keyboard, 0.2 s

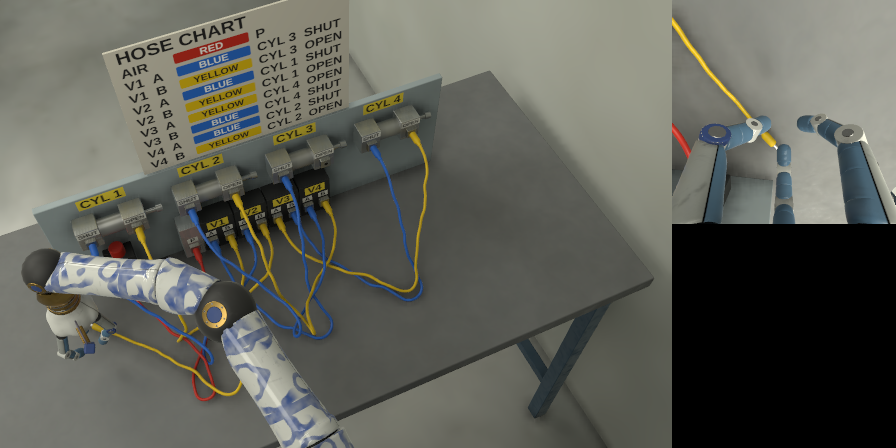R -492 1326 650, 1 100 -1, -100 1 -6, 35, tips 0 -25 146, 22 13 146, -22 13 146. Base. Camera 1387, -1 82 57, 100 1 0

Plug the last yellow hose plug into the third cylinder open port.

> d1 f11 w23
